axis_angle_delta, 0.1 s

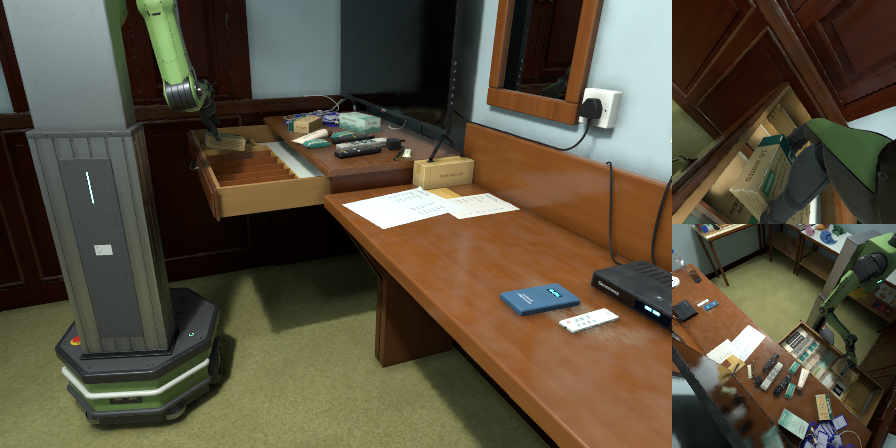R 428 -247 814, 11 -34 -93, 96 28 1, 87, tips 15 -4 125, 24 98 126, 6 97 125, -10 43 56. Base. Camera -1439 -559 1226, 92 -8 -39, -8 -100 0

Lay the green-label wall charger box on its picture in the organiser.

position: 0.0 0.0 -1.5; rotation: 0.16 0.48 0.86 0.1; gripper: 7.2; thumb: 0.0 1.9 0.2; index: 0.1 -0.7 0.2; middle: -0.1 -1.1 -0.1; ring: 0.0 0.0 0.0
base: 0.0 0.0 0.0
